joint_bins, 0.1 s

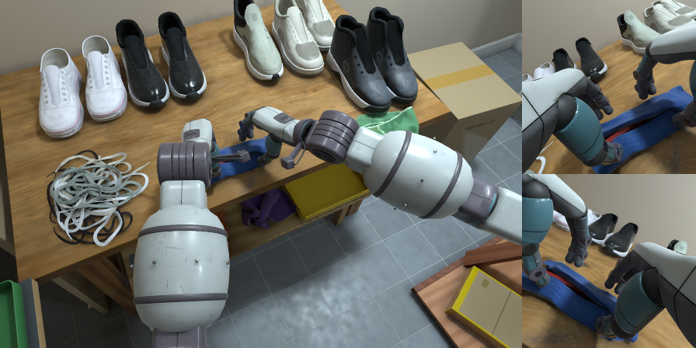R joints 46 21 -42 87 13 -43 41, 810 -13 796, 26 26 -93, 94 13 30, 54, tips 21 21 154, 30 95 155, 6 95 155. L joints 42 16 -24 87 22 -56 18, 815 95 809, 13 -21 -97, -98 14 -17, 54, tips 21 -21 153, 30 -96 155, 6 -96 154. Torso joints 521. Base. Camera 310 221 1495, 50 -25 -83, -43 -90 1

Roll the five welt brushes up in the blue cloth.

127 127 128 131 126 126 129 121 128 126 128 128 129 128 128 129 128 123 129 129 132 127 135 128 122 128 129 128 128 126 128 128 126 128 128 128 128 128
